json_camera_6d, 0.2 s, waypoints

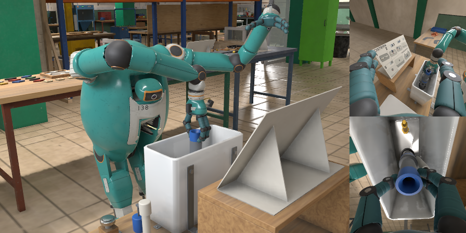R 80 74 1368, 1 96 29, 66 21 -72, 38, tips 0 -27 145, 12 27 146, -12 29 146. L 362 -347 1424, -30 50 -81, -95 -8 30, 126, tips 0 75 145, 12 -74 147, -12 -74 147. Base. Camera 774, -2 -96 -29
{"right": {"position": [0.080, 0.074, 1.368], "rotation": [0.756, -0.200, 0.624, 0.655, 0.215, -0.724], "gripper": 0.038, "thumb": [0.000, -0.027, 0.145], "index": [0.012, 0.027, 0.146], "middle": [-0.012, 0.029, 0.146]}, "left": {"position": [0.362, -0.347, 1.424], "rotation": [-0.080, -0.862, -0.501, -0.952, -0.083, 0.295], "gripper": 0.126, "thumb": [0.000, 0.075, 0.145], "index": [0.012, -0.074, 0.147], "middle": [-0.012, -0.074, 0.147]}, "base": [0.000, 0.000, 0.000]}

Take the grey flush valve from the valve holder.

{"right": {"position": [0.079, 0.081, 1.374], "rotation": [0.767, -0.194, 0.612, 0.642, 0.210, -0.738], "gripper": 0.023, "thumb": [0.000, 0.009, 0.128], "index": [0.012, -0.002, 0.135], "middle": [-0.012, -0.002, 0.135]}, "left": {"position": [0.362, -0.347, 1.424], "rotation": [-0.079, -0.863, -0.500, -0.952, -0.083, 0.295], "gripper": 0.126, "thumb": [0.000, 0.075, 0.145], "index": [0.012, -0.074, 0.147], "middle": [-0.012, -0.074, 0.147]}, "base": [0.000, 0.000, 0.000]}
